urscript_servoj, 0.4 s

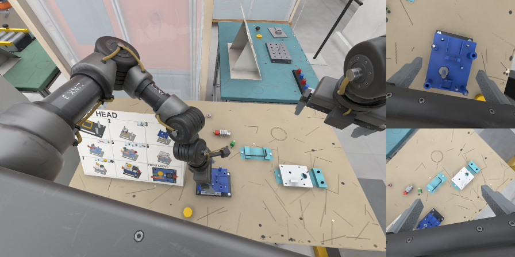R joints 139 19 -118 139 -71 10 43, 431 -219 1260, 35 -23 -91, -38 -92 8, 110. L joints 82 11 -119 121 -45 -31 -71, 352 8 953, 7 -36 -93, -98 -19 0, 102. Torso joints 890. Base. Head 14 55. Camera 120 18 1575, 55 14 -82, 25 -97 0
servoj([2.4242, 0.3307, -2.0551, 2.4280, -1.2363, 0.1757, 0.7438]) # right
rq_move(1) # right
servoj([1.4364, 0.1856, -2.0770, 2.1118, -0.7893, -0.5336, -1.2359]) # left
rq_move(19) # left
set_torso([0.890])
set_base([0.000, 0.000, 0.0000])
set_head([0.2512, 0.9615])

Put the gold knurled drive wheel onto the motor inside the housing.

servoj([2.4258, 0.3313, -2.0547, 2.4221, -1.2370, 0.1801, 0.7373]) # right
servoj([1.5925, 0.1929, -2.0003, 2.0016, -0.8376, -0.2962, -1.1934]) # left
set_torso([0.889])
set_base([0.000, 0.000, -0.0002])
